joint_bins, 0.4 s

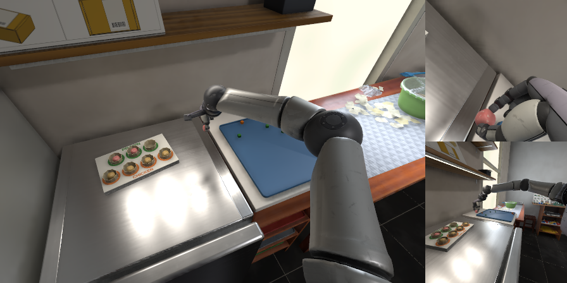R joints 108 42 61 75 -100 -50 49, 654 -224 84, 0 0 -100, 99 -15 0, 10, tips 13 23 104, 13 55 105, 5 37 59, -9 34 52. Torso joints 736. Base. Camera 127 -33 562, 65 -27 -71, -38 -92 0

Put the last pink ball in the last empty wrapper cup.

116 84 141 100 140 128 112 0 128 128 128 128 128 128 128 128 128 128 128 128 128 128 128 128
